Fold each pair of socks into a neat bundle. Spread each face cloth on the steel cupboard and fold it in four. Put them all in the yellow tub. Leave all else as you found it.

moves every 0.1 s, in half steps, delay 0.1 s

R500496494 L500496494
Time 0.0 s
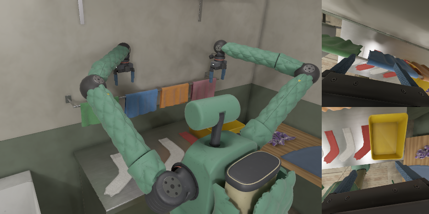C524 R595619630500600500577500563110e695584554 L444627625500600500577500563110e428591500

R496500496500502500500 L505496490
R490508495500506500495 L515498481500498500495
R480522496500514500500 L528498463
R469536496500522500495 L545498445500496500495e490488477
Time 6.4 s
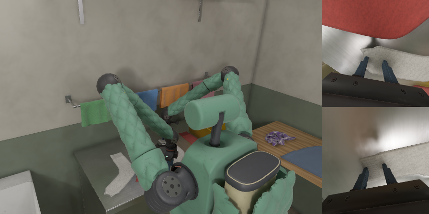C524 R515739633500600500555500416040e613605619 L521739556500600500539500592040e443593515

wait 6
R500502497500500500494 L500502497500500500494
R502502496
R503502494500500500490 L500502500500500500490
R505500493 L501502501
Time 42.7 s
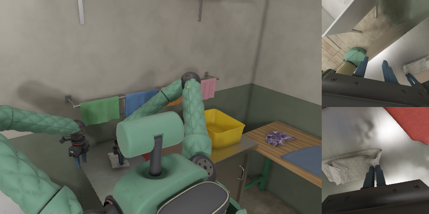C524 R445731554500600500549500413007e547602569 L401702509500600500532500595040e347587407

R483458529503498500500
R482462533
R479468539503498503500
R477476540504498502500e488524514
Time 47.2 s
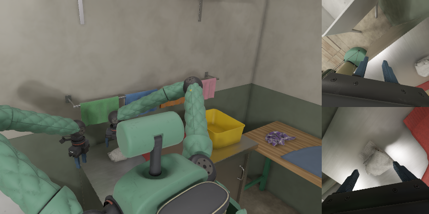C524 R433720580496600504600504506098e551611573 L401702509500600500532500595040e347587407

R502500496499466496500
R502502496497466497504e488538517
R500502494499466499500
R500502494499464499505
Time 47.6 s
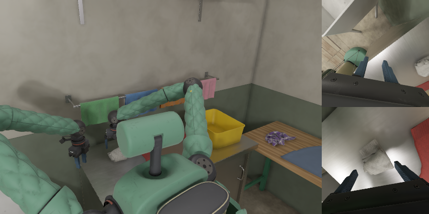C524 R433720580498600502596502528105e551613574 L401702509500600500532500595040e347587407

R500500494499466496500
R502502496499466496500
R499502496499474499500
R500502497499480499500
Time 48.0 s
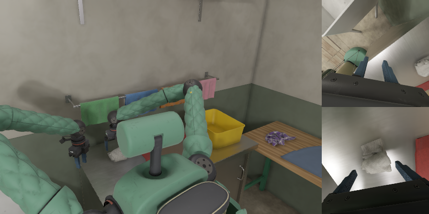C524 R433721580499600501586500551110e551615575 L401702509500600500532500595040e347587407

hold
hold
R499498496500500500500
hold
R500500497
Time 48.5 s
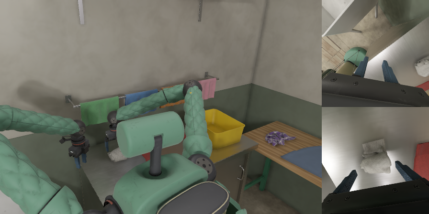C524 R433721580500600500581500559110e551616575 L401702509500600500532500595040e347587407

R500506497
R502516496500502500500
R503526494500506500500e482534513
R503534494500508500500e481536515
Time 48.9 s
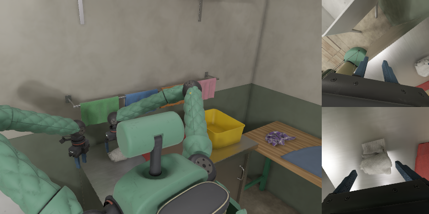C524 R434725579500600500582500557110e550617576 L401702509500600500532500595040e347587407

R502536496e478536515
R502538496503502500500e474532513
R502538496503502500500e474536513
R499536496500502500500
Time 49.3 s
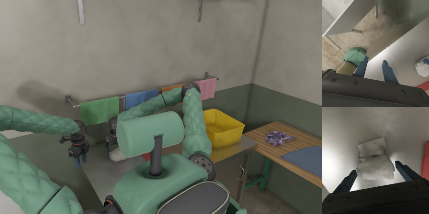C524 R434732579500600500583500555110e549620577 L401702509500600500532500595040e347587407

R500528497
R500520497
R500510497
hold
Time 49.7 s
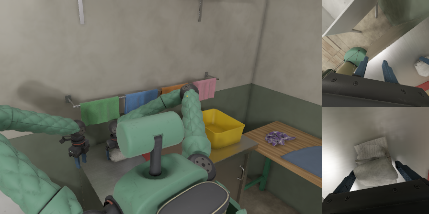C524 R434738579500600500584500555110e547623578 L401702509500600500532500595040e347587407

hold
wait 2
R500500497
R500504497
R500506497
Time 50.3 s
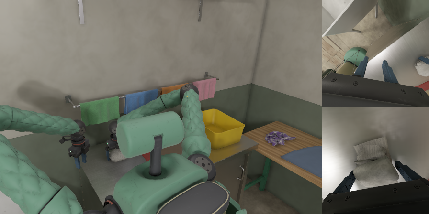C524 R434738579500600500584500555110e547623578 L401702509500600500532500595040e347587407

R499506496
hold
R500502497
R500502497
hold
R500504497500500500490
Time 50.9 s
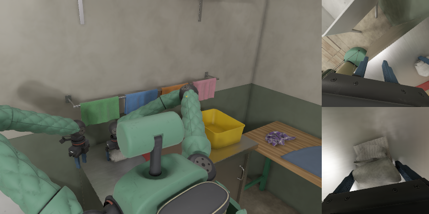C524 R434740579500600500584500555110e546623578 L401702509500600500532500595040e347587407

hold
R500502497
hold
R502502496500500500490
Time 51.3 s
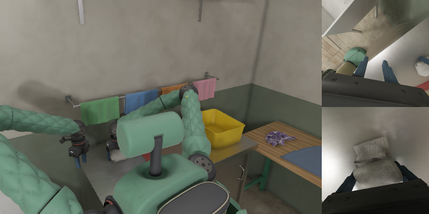C524 R434740579500600500584500555100e546623578 L401702509500600500532500595040e347587407

hold
hold
hold
R502502496500500500490
hold
